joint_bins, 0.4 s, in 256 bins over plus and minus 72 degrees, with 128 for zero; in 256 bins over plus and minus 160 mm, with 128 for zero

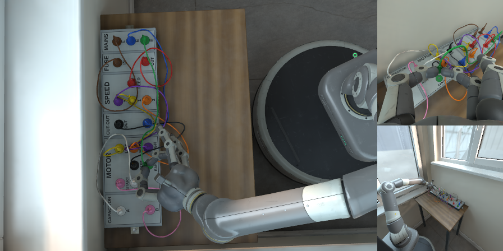R joints -56 35 -62 95 -39 52 159, 707 -80 140, 40 -71 -59, -87 -49 0, 4, tips 0 -16 158, 30 94 176, 0 12 161, -30 94 176. Torso joints 506. Base. Camera 614 12 1373, -4 -11 -99, -90 43 -1

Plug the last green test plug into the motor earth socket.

128 129 128 128 128 127 129 0 128 122 133 128 123 130 128 137 137 128 124 130 128 128 128 128
